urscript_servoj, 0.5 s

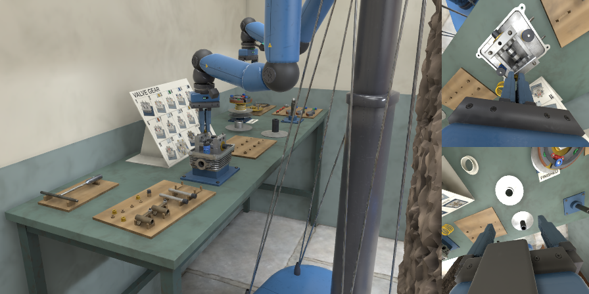R joints 20 28 81 0 -108 -20, 563 -393 265, 0 0 -100, 0 -100 0, 94. L joints -11 -9 108 0 -99 -30, 376 158 156, 0 0 -100, 65 76 0, 9. Torso joints 845. Base. Camera -435 1143 484, 57 -76 -30, -80 -60 0
servoj([0.3534, 0.4812, 1.4054, -0.0002, -1.8868, -0.3535]) # right
rq_move(0) # right
servoj([-0.1910, -0.1542, 1.8869, 0.0029, -1.7284, -0.5161]) # left
rq_move(231) # left
set_torso([0.845])
set_base([0.000, 0.000, 0.0000])

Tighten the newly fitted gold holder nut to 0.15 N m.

servoj([0.3542, 0.4807, 1.4064, 0.0002, -1.8872, -0.3541]) # right
servoj([-0.1935, -0.1541, 1.8856, 0.0019, -1.7291, -1.6681]) # left
rq_move(255) # left
set_base([0.000, 0.000, -0.0003])
